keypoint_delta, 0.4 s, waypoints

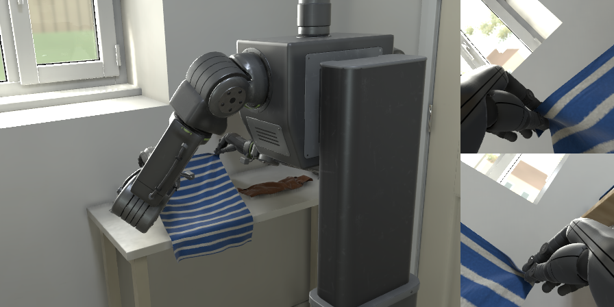R -52 456 1555, -67 59 45, -39 -80 46, 0, tips 13 39 105, 19 43 106, 3 42 106, -11 38 102, -23 39 91. L -251 456 1428, -36 61 71, 21 79 -57, 0, tips 11 -38 105, 19 -43 106, 2 -39 106, -10 -38 102, -24 -40 92. Base. Camera 1420, -1 29 96, 100 3 0

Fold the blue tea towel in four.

R487506519501503498501503498t503525489i497486494m500495497r500500500l500500500 L488507519502502499501502499t504476490i497514494m502507496r500500500l500500500
